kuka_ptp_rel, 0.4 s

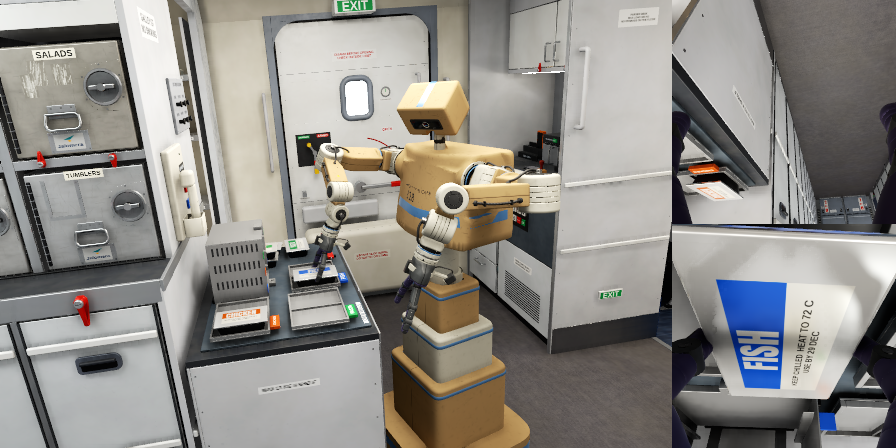R joints 104 4 -118 95 -68 -11 106, 461 -131 60, 37 -11 -92, 27 96 -1, 90, tips 0 -54 146, 0 52 147. L joints 119 70 -114 103 -66 6 9, 446 423 152, 37 -17 -91, 42 91 0, 126, tips 0 75 146, 0 -74 147. Torso joints 516. Base. Camera 975 1314 713, -37 -88 -30, -91 41 -8

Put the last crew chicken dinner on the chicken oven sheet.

R: PTP_REL {A1 7.00, A2 2.24, A3 2.49, A4 3.68, A5 -2.52, A6 5.68, A7 0.54}
R: GRIP(102.4)
R: SET_thumb({thumb_x 0.0, thumb_y -6.3, thumb_z -0.1})
R: SET_index({index_x 0.0, index_y 6.6, index_z 0.0})
L: PTP_REL {A1 0.07, A2 0.00, A3 0.03, A4 0.06, A5 -0.08, A6 0.01, A7 0.06}
